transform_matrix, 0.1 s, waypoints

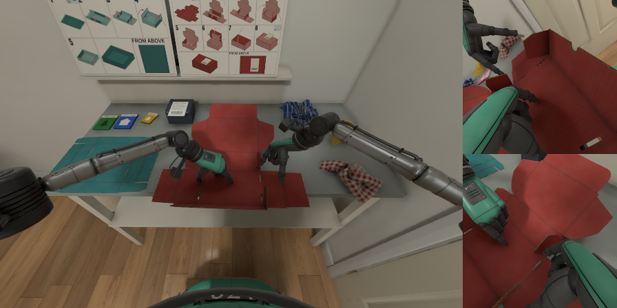R 452 -131 883, -46 26 -85, 86 36 -36, 72, tips 15 -12 123, 15 107 123, 6 44 75, -10 40 66, -21 39 59. L 459 56 813, 1 0 -100, 3 100 0, 72, tips 15 13 122, 15 -105 124, 6 -44 75, -10 -41 66, -21 -39 59. Base. Head 0 45. Camera 105 0 1362, 66 0 -75, 0 -100 0
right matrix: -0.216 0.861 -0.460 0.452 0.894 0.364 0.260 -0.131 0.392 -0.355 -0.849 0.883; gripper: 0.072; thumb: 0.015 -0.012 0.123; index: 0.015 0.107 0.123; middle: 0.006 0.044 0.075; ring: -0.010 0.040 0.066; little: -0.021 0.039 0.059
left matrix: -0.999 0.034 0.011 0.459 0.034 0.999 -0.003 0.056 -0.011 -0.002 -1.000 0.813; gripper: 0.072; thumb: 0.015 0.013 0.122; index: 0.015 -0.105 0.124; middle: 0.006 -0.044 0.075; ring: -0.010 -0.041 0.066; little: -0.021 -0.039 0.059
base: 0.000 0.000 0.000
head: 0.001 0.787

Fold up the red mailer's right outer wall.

right matrix: -0.242 0.873 -0.424 0.443 0.891 0.373 0.259 -0.163 0.384 -0.316 -0.868 0.881; thumb: 0.016 -0.012 0.123; index: 0.014 0.108 0.123; ring: -0.010 0.041 0.066
left matrix: -0.999 0.043 0.004 0.457 0.043 0.999 0.011 0.059 -0.003 0.011 -1.000 0.799; gripper: 0.057; thumb: 0.013 0.007 0.123; index: 0.018 -0.091 0.127; middle: 0.006 -0.043 0.075; little: -0.021 -0.038 0.060
